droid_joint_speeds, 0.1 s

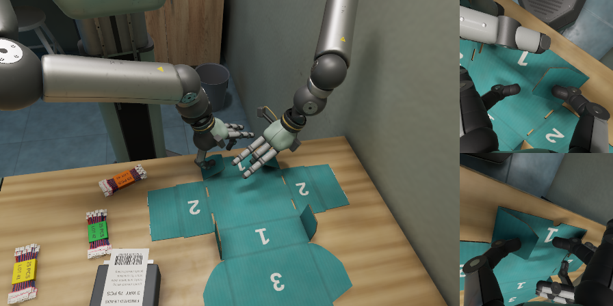R joints 76 0 -110 95 -49 -21 73, 386 167 841, 8 35 -93, -28 91 32, 45, tips 0 -32 131, 23 102 129, 0 31 130, -23 102 129. L joints 73 61 -102 102 -56 5 54, 438 270 839, -8 -34 -94, -29 91 -31, 45, tips 0 32 131, 23 -102 130, 0 -31 131, -23 -103 129. Torso joints 805. Base. Camera 853 -90 1515, -54 33 -77, 42 90 9

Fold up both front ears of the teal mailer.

[-0.18, 0.06, -0.11, -0.06, 0.43, -0.18, -0.30, 0.62, 0.000, -0.018, -0.008, 0.000, 0.000, 0.000, 0.000, 0.000, 0.000, 0.000, 0.000, 0.000, -0.23, 0.00, 0.03, -0.14, 0.31, 0.22, -0.10, 0.62, 0.000, 0.000, 0.000, 0.000, 0.000, 0.000, 0.000, 0.000, 0.000, 0.000, 0.000, 0.000, 0.001, 0.000, 0.000, 0.00]
